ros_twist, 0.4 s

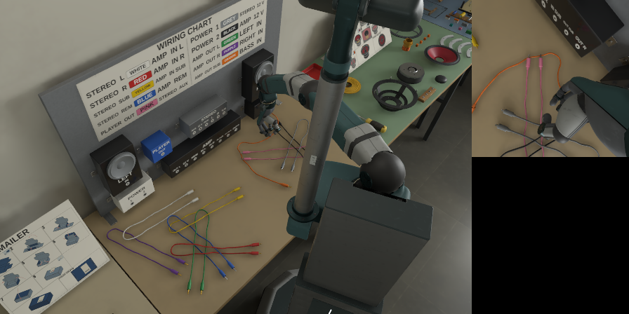R 448 405 84, -26 -70 -66, 10 67 -74, 11, tips 18 28 107, 17 66 108, 6 43 74. Base. Camera -682 121 1326, 59 24 -77, 37 -93 0

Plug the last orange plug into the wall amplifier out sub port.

twist: {linear: {x: -0.081, y: -0.032, z: 0.004}, angular: {x: -0.11, y: 0.44, z: 0.97}}
gripper: {position: 0.011}
thumb: {thumb_x: 0.000, thumb_y: 0.000, thumb_z: 0.000}
index: {index_x: 0.000, index_y: 0.000, index_z: 0.000}
middle: {middle_x: 0.000, middle_y: 0.000, middle_z: 0.000}
cmd_vel: {linear: {x: 0.000, y: 0.000}, angular: {z: 0.000}}
